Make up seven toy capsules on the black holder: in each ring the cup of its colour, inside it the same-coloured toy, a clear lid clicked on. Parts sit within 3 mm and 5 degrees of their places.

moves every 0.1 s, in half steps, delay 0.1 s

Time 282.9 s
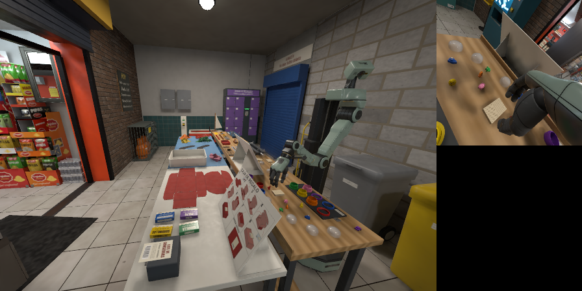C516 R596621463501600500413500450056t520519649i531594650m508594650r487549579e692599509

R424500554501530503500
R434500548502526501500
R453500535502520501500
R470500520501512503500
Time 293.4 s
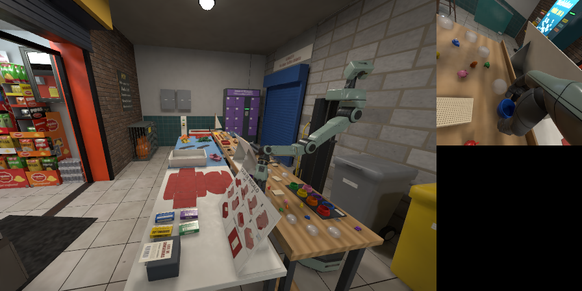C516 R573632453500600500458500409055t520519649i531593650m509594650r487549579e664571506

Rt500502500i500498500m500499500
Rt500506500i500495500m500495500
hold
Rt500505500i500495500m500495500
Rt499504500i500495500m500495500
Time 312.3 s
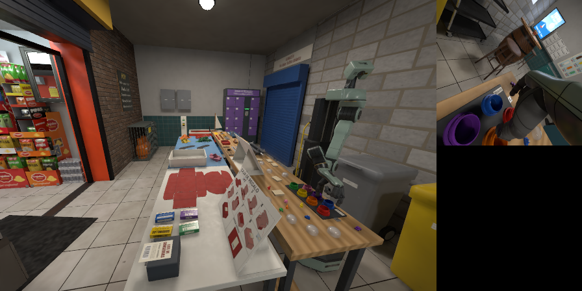C516 R656623419482598488548498412046t520513646i520605650m508553590r487548580e707603496

R518500398507522483500i501490485
R524502404507520483500t501506493i502491485
R527502414506518485500t500508497i502491490
R528500431504516489500t501508498i502491495
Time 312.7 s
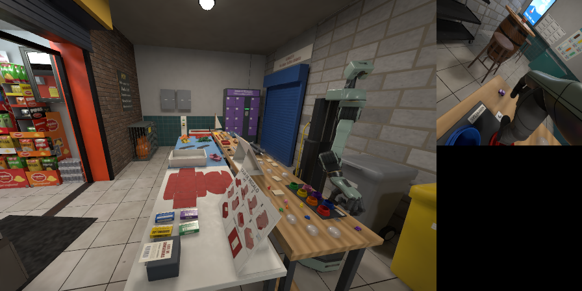C516 R661624398494600498533500406029t522523630i521590633m508553590r487548580e704596483

R523500451502512492500t500507499i501490499
R514500471500508496500t501505500i501495500
Rt500504500i500496500
R501498498498500499500t500501500
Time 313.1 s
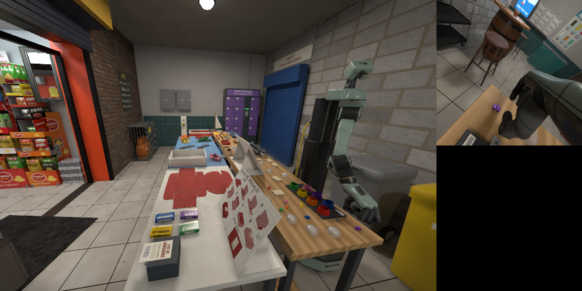C516 R666624388500600501526501403016t522532629i523581631m508552590r487548580e705594479

hold
Rt500497500i500499500
R500506500t500499500
R504520497
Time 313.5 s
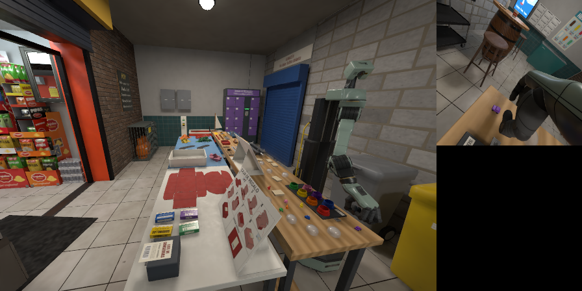C516 R666624388500600500526500403015t522531629i523579630m508552590r487548580e705594479

R507538495t500503499i500497499m500500498r500500498
R511554492t501504499i501496499m500499496r500500496
R510556494t501500500i500500501m501500500r500500501
R506544497t500500501i500502501m500500502r500500502
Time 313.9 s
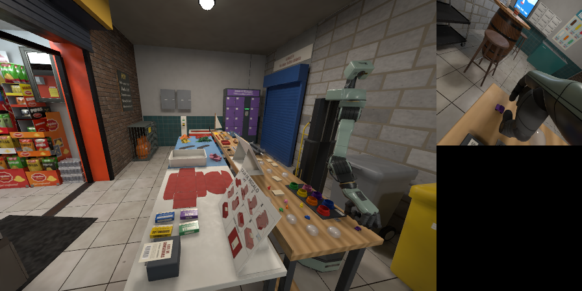C516 R667633387500600501526500403011t522534628i524577630m508552587r487548577e707596480

R501528498
R500514500
hold
hold
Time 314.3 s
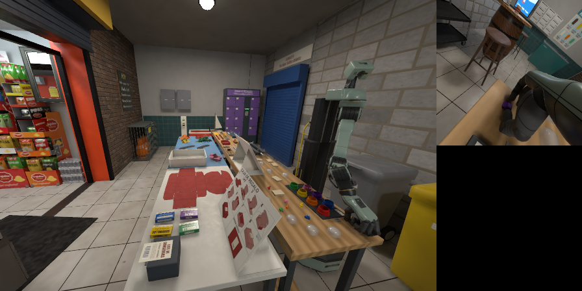C516 R668639387500600500526500403013t522534629i523579631m508552590r487548580e708596481

Rt500503500i500497500
Rt500505500i500495500
Ri501495500
Ri501494500
Ri501494500
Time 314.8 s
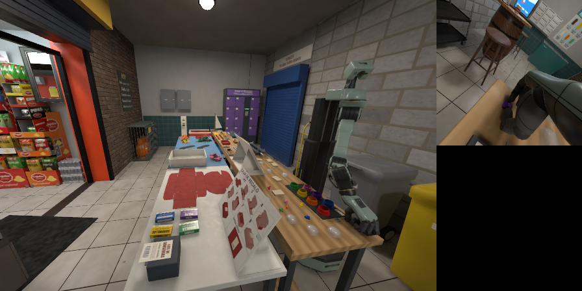C516 R668638387500600500526500403006t522538629i524575631m508552590r487548580e708596481

Rt500501500i500494500
Rt499502500i500494500
Rt500503500i501494500
Rt500500499i500499499
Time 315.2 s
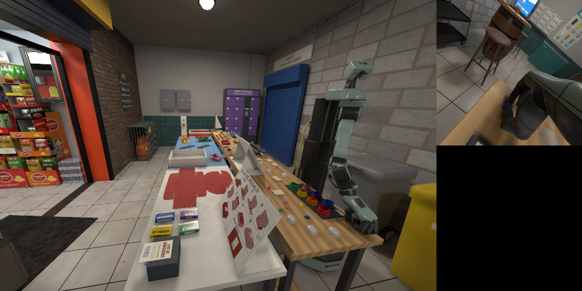C516 R668638387500600500526500403002t522539630i524568632m508552590r487548580e708596481

Rt501503497i501497497m500500498r500500499
Rt501504497i501497497m500500496r500500496
Rt501505498i501495498
Rm500500496r500500496
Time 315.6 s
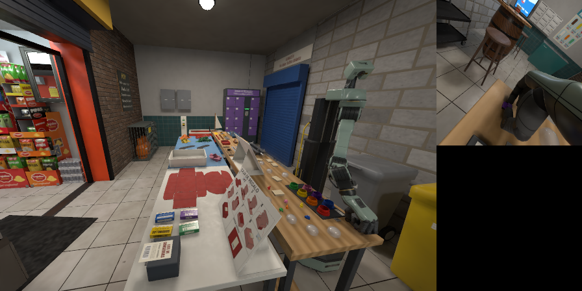C516 R668638387500600500526500403002t523539629i525568631m508552587r487548577e708596481

Rm500500496r500500497
Rt500505498r500500497
R500494500m500500496r500500497
R501476503
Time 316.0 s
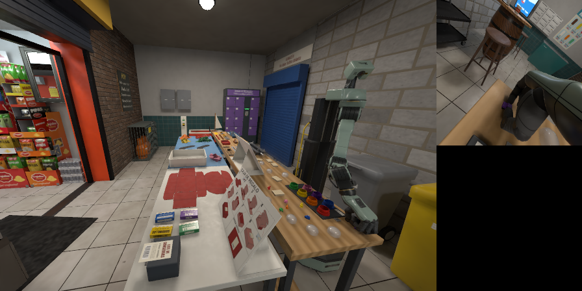C516 R668638387500600500526500403002t522539629i525568631m508552583r487548573e708596481

R499458511500504500500m500500497r500501498
R494446531500514500500m500501497r500501498
R490448554500524500500
R487470573500530500500r500502499
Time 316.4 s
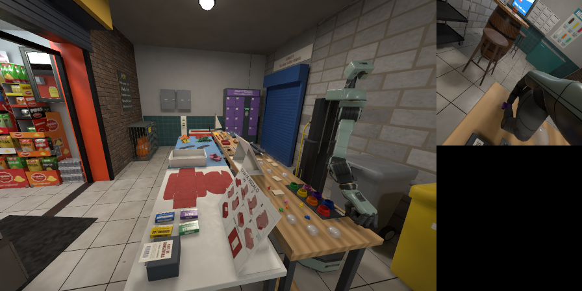C516 R667629392500600500519500402002t522539629i525568631m508553578r487549570e709599485

R485492583501534498500
R486502586501536498500
R483502587503536499500
R483502587503536499500
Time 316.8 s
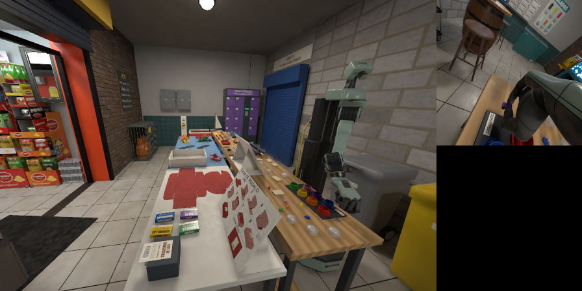C516 R663626410500600499493499400003t522539629i525568631m508553578r487551570e715607498

R483502587502536501500
R483502587502538501500
R484502585503538499500
R485502583503536499500
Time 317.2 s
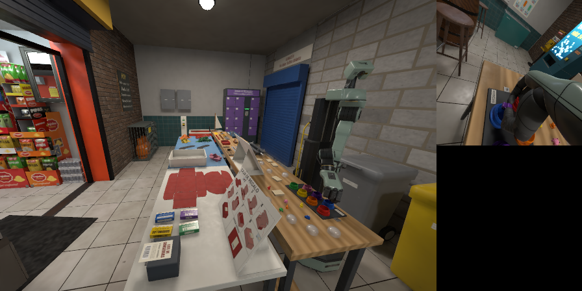C516 R659626429500600499465499406003t522539629i525568631m508553578r487551570e723612509

R486504577503532499500
R489506565502526501500
R491512545502518501500
R495520525503510499500
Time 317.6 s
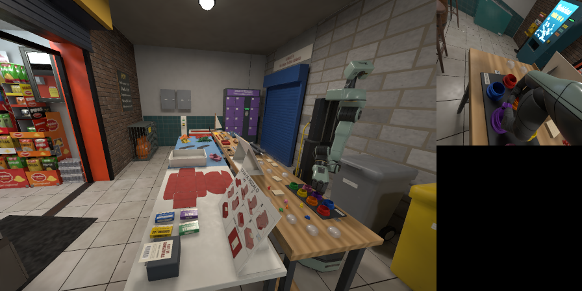C516 R656627444500600499445499416003t522539629i525568631m508553578r487551570e729614516

R498520508
R499510502
hold
hold
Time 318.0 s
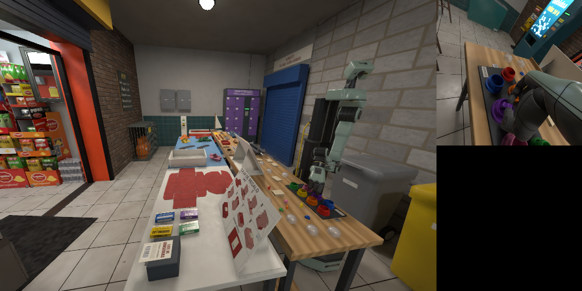C516 R656630446500600500443500418003t522539629i525568631m508553578r487551570e730615517

Rt501503499i500497498
Rt500501500i500499500
Rt500499500i500501500
hold
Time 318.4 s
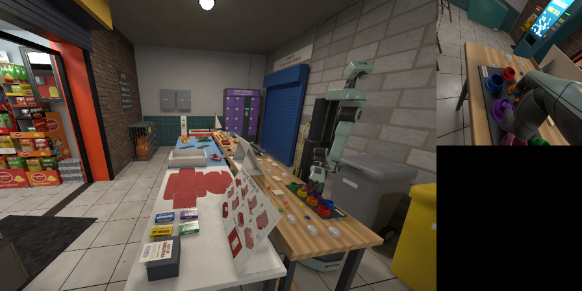C516 R656630446500600500443500418003t522538629i525568632m508553578r487551570e730615517

Rt500498500i500502500
Rt500498500i500502500
Rt500496500i499507500m500499505r500498504
Rt500496500i499508499m500500507r500499506
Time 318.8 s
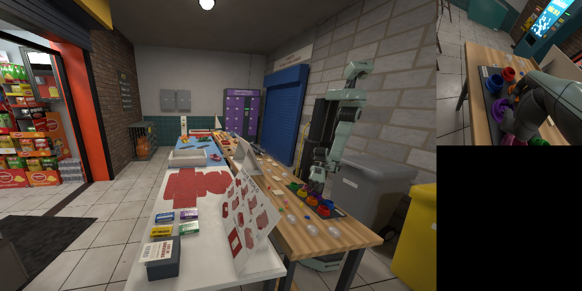C516 R656630446500600500443500418007t522536629i525571631m508553579r487551570e730615517

Rt500498500i499506499m500500507r500499507
Rt500501500m500500507r500499506
hold
hold
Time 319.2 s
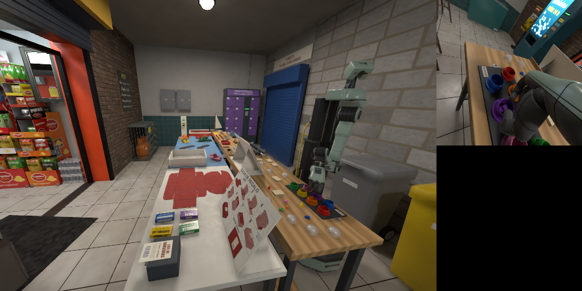C516 R656630446500600500443500418010t522535629i524577631m508552588r487549579e730615517

Rr500500501
Rm500500501
hold
R500496500t500497500i499503500
R497484498t500494501i499506500
R486472492500498500500t500495500
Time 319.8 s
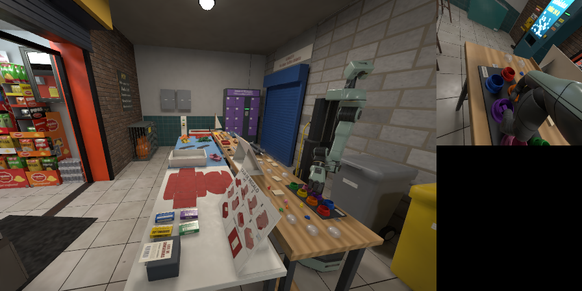C516 R655628446500600500443500418014t522533629i523580631m508552589r487549579e729614516

R464470482500494500500
R442478472500488500500
R427490463498484499500
R417498460498482499500
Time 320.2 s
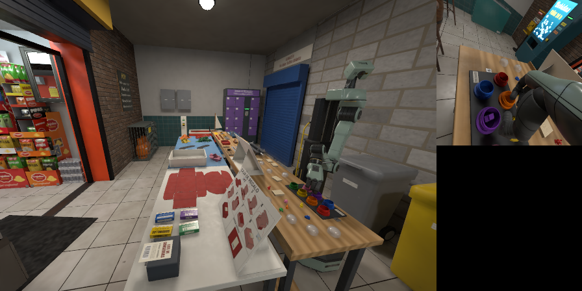C516 R644624440501600500450500413018t522530629i523583631m508552589r487549580e716610509

R415498459499482502500
R420498462499484502500
R429500467499486502500
R442500472499488502500
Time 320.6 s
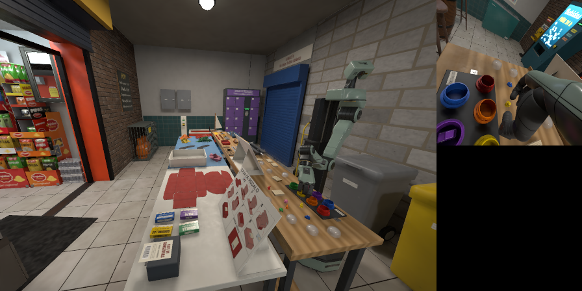C516 R627624431501600501462501408019t522530629i523583631m508552589r487549580e700602501

R459498479499492502500
R477498487499496502500
R491500495
hold
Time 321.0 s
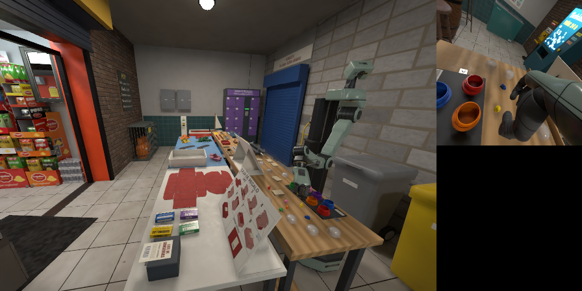C516 R621624428501600501466501406019t522530629i523583631m508552589r487549580e695598498

R500500500499500502500
hold
R500504500t500501500i500499500
R502514497
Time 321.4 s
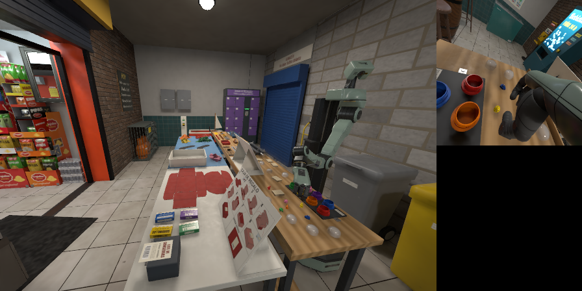C516 R620624428500600500466500406018t522530629i523583631m508552589r487549580e695598499

R504528493
R505540491
R503546490
R502544492
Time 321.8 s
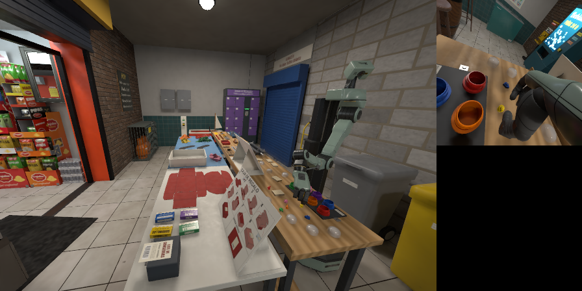C516 R621632426500600500466500406017t522531629i523582631m508552589r487549580e697599499

R502536497
R502528501
R502520501
hold
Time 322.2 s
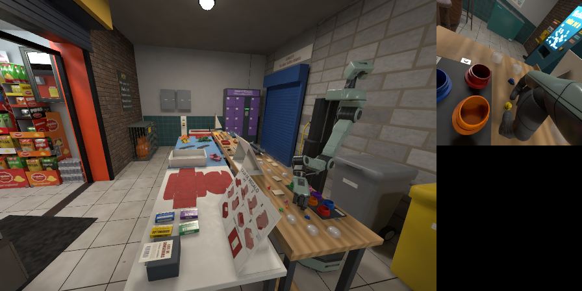C516 R621639426500600500466500406017t522531629i523582631m508552589r487549580e698600500

R500502500
Ri500499500
Rt500504500i500495500
hold
Rt500504500i500495500
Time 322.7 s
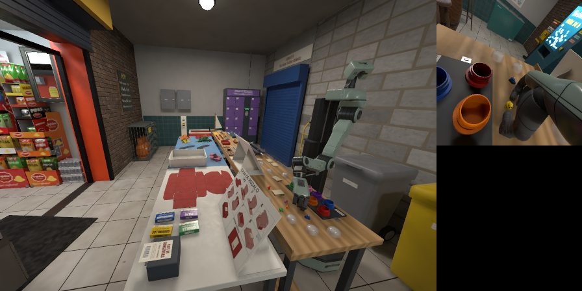C516 R621639426500600500466500406013t522534629i523579631m508552589r487549580e699600500

Ri501495500
Rt500502500i501495500
Rt500502500i501495500
Rt500503500i500495500
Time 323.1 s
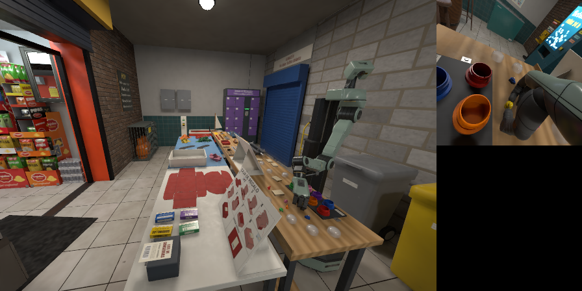C516 R621639426500600500466500406007t522536629i524573631m508552589r487549580e699600500

Rt500503500i500495500
Rt500499499i500499499
Rt500501498i500498498m500500498r500500498
Ri501498498m500500496r500500496
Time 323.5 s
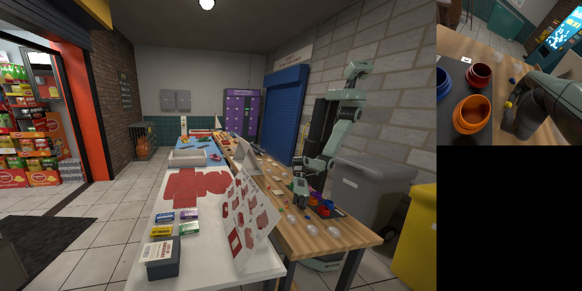C516 R621639426500600500466500406006t522537628i524571631m508552589r487549579e699600500

Rt501503499i501497499
Rm500500496r500500496
Rt500503500i500496499m500500496r500500497
Rm500500496r500500497
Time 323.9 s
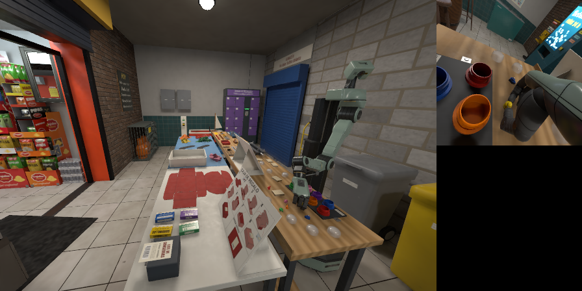C516 R621639426500600500466500406005t523538628i525570631m508553584r487549574e699600500

Rt500504499m500500496r500500497
R500498500i501496499m500500496r500501497
R500486500i501496498
R502468501
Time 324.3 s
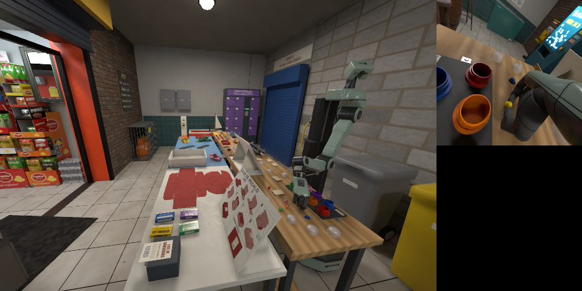C516 R621638426500600500466500406004t522538628i524570631m508553579r487550571e698600500

R508452514500508500500m500501499r499501499
R517442528500518500500
R527456542500528500500
R531480552500534500500
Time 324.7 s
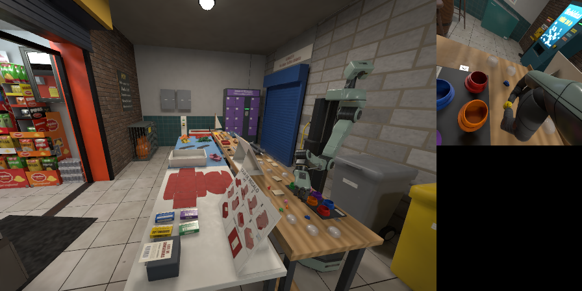C516 R624627431499600500454499411004t522538628i524570631m508553578r486551570e702603502

R533498555501536498500
R533502555501536498500
R533502555501536498500
R533502555501534498500
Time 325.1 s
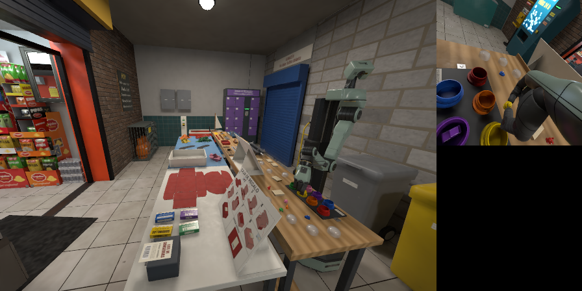C516 R631627444500600499431499427004t522538628i524570631m508553578r486551570e714610509

R530502549503530499500
R524504539503526499500
R516512525503518499500
R508520511
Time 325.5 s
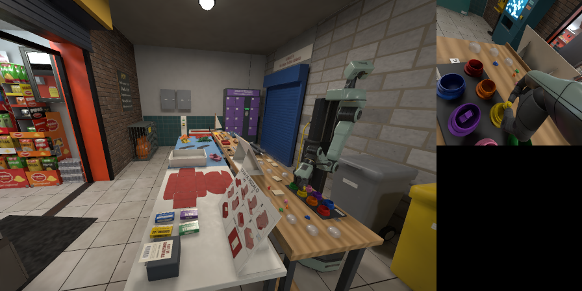C516 R636628453500600500419500442004t522538628i524570631m508553578r486551570e722613514

R503516504500502500500
hold
hold
hold
Rt500501500i500498500
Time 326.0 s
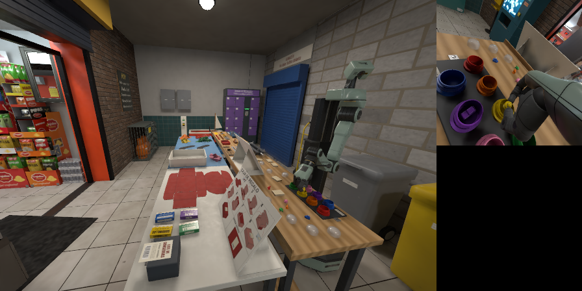C516 R637630453500600500418500442004t522538628i524570631m508553578r486551570e723613515

Rt500499500i500501500
hold
Ri500501499
Rt500499500i500501500
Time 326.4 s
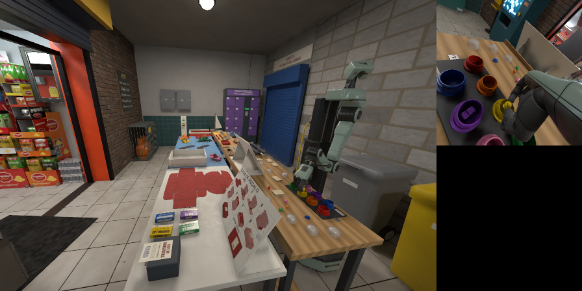C516 R637630453500600500418500442006t522537629i524571631m508553578r486551570e723613515

Rt500497500i500502500
Rt500493501i499508500m500500502r500499502
Rt500495500m500499506r500498506
Rt500498500m500499509r500499507
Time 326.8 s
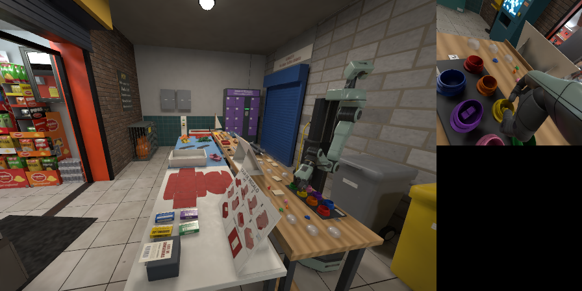C516 R637630453500600500418500442015t522531629i524578631m508553580r486549572e723613515

Rt500502500m500500507r501499506
Rm500500505r501500504
Rm500500503
Rr500500502
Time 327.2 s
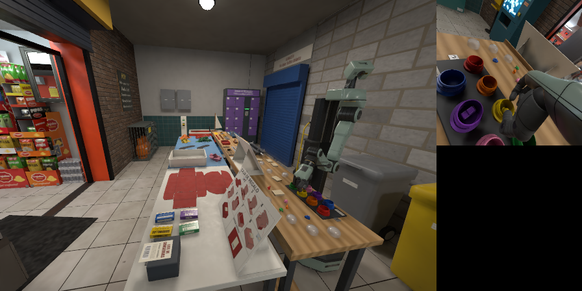C516 R637630453500600500418500442014t522533629i523580631m508552589r487549579e723613515

hold
Ri500499500m500500501
R499486497
R496470491
R484468463500496500500
R470478431500492500500
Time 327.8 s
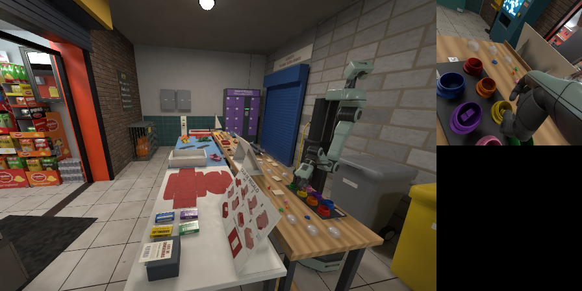C516 R636626451500600499418500442013t522533629i523579631m508552590r487549580e719612511

R461490409500490500500
R459496401500490500500
R458498399500490500500
R456498399499488502500
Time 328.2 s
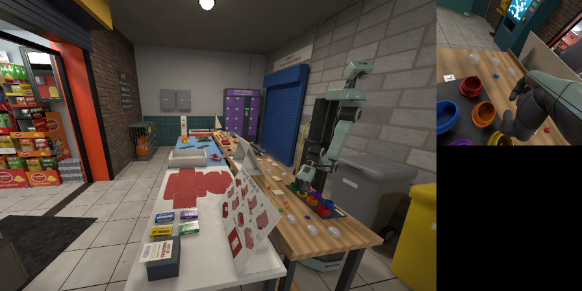C516 R628624431501600500423501436013t522533629i523579631m508552590r487549580e707604499

R459500406499490502500
R462500412497490501500
R472500431496492503500
R482498455
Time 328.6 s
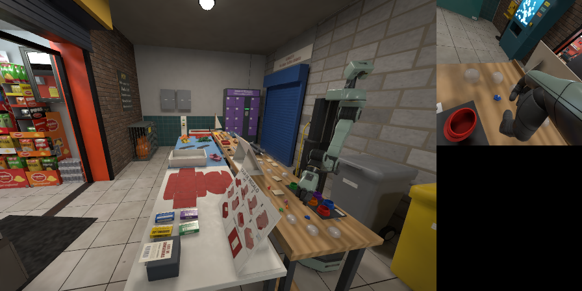C516 R619624411501600501428501430013t522533629i523579631m508552590r487549580e698595487

R491500479499498502500
hold
R500500500
R500500500
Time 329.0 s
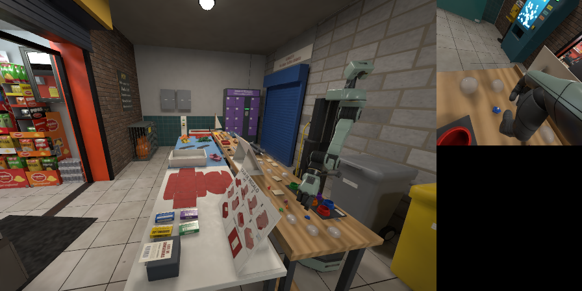C516 R618624406500600500429501429013t522533629i523579631m508552590r487549580e697593485

R500502500
R502516497499496502500
R500532491500492500500
R500548488500490500500
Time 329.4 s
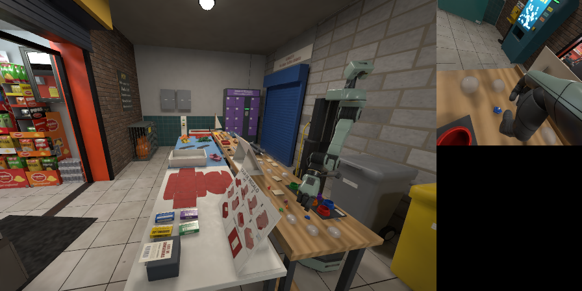C516 R618627406500600500432501427013t522533629i523579631m508552590r487549580e697593485

R500554488499490502500
R501552494498492499500
R501538498
R500520500
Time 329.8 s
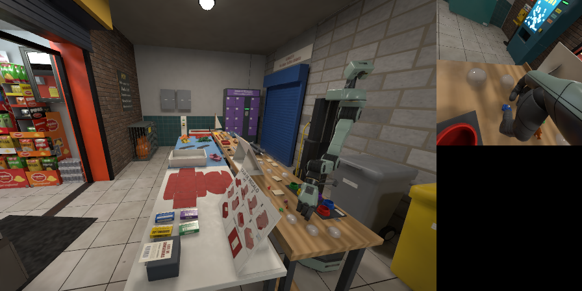C516 R618638404501600500436500423013t522533629i523579631m508552590r487549580e697594486

R500508500
hold
Rt500501500i500498500
Rt500504500i500495500
Rt500505500i500494500
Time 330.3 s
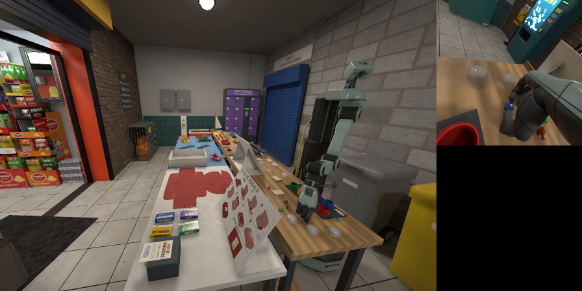C516 R618639404500600500436500423012t522534629i523578631m508552590r487549580e697594486

Ri501494500
Ri501494500
Rt500502500i501494500
Ri500494500
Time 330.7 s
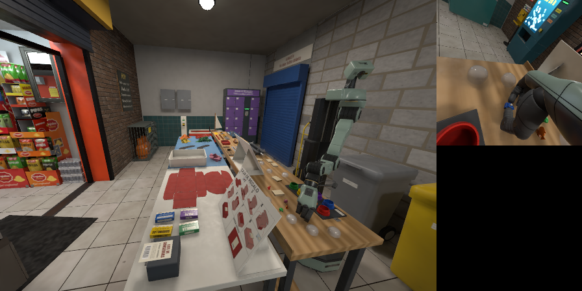C516 R618639404500600500436500423004t522538629i524570631m508552590r487549580e697594486

Rt500499500i500497500
Rt500500498i500498498m500500499r500500499
Rt501503498i501497497m500499496r500500496
hold
